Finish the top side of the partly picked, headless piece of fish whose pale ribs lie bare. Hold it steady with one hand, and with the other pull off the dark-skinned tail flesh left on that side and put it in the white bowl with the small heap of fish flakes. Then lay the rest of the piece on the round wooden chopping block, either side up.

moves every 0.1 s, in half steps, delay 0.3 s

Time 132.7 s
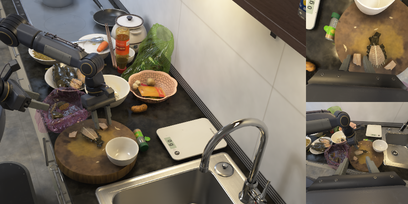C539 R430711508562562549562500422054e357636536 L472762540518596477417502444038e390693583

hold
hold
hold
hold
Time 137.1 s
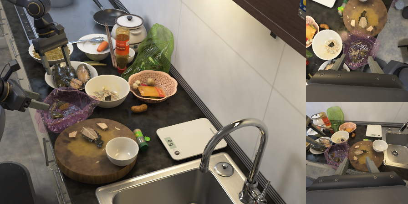C539 R430711508562562549563500422054e357635536 L429723572527593477426505433070e344641603

L484494513
hold
hold
hold
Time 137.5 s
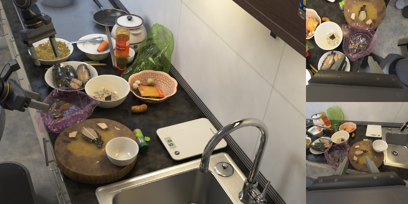C539 R430711508562562549562500422054e357635536 L419720578528593477427506432070e333637612

hold
hold
hold
hold
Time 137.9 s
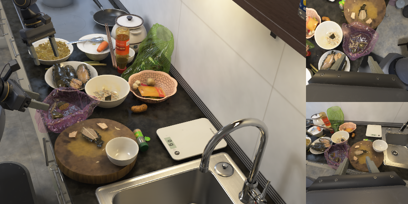C539 R430711508562562549562500422054e357635536 L419720579528593478427506432070e332637612

hold
hold
hold
hold
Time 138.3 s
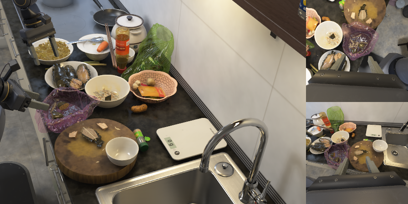C539 R430711508562562549562500422054e357635536 L419720579528593478427506432070e332637612

hold
hold
hold
hold
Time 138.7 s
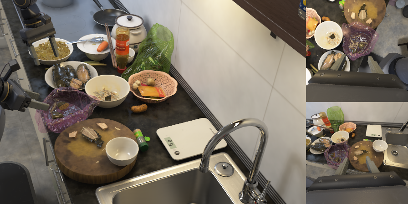C539 R430711508562562549562500422054e357635536 L419720579528593478427506432070e332637612

hold
hold
hold
hold
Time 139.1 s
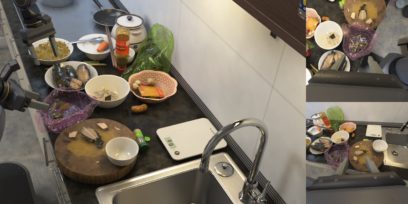C539 R430711508562562549562500422054e357635536 L419720579528593478427506432070e332637612

hold
hold
hold
hold
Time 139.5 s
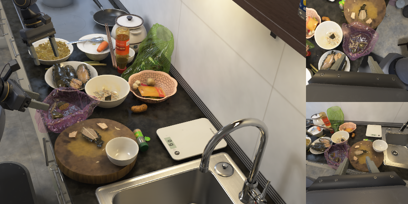C539 R430711508562562549562500422054e357635536 L419720579528593478427506432070e332637612

hold
hold
hold
hold
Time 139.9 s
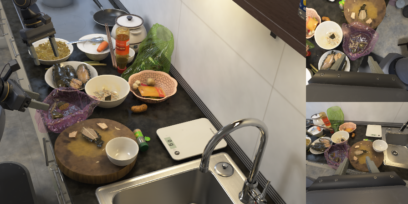C539 R430711508562562549562500422054e357635536 L419720579528593478427506432070e332637612

hold
hold
hold
hold
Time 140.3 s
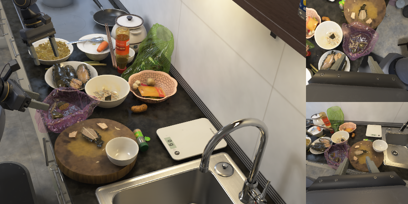C539 R430711508562562549562500422054e357635536 L419720579528593478427506432070e332637612

hold
hold
hold
hold
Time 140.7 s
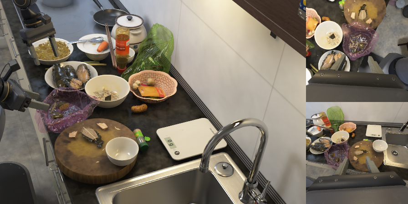C539 R430711508562562549562500422054e357635536 L419720579528593478427506432070e332637612

hold
hold
hold
hold
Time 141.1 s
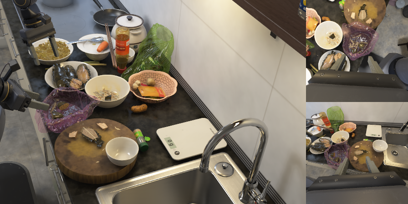C539 R430711508562562549562500422054e357635536 L419720579528593478427506432070e332637612

hold
hold
hold
hold
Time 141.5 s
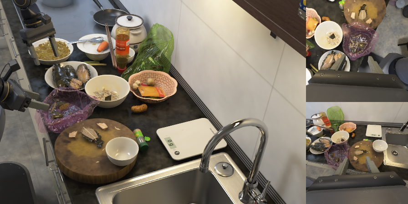C539 R430711508562562549562500422054e357635536 L419720579528593478427506432070e332637612

hold
hold
hold
hold
